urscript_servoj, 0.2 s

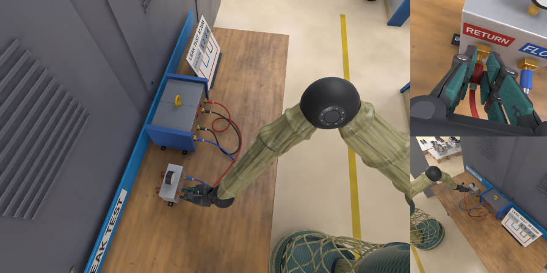R joints 121 11 22 105 30 32 134, 866 -99 81, 70 7 -71, 10 -99 1, 17. Torso joints 712. Base. Camera 669 46 1066, 20 -40 -89, -94 -33 -6
servoj([2.1206, 0.1874, 0.3844, 1.8397, 0.5322, 0.5511, 2.3344])
rq_move(217)
set_torso([0.712])
set_base([0.000, 0.000, 0.0000])

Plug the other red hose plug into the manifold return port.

servoj([2.1157, 0.1780, 0.3787, 1.8212, 0.5360, 0.5400, 2.3374])
rq_move(255)
set_base([0.000, 0.000, -0.0003])
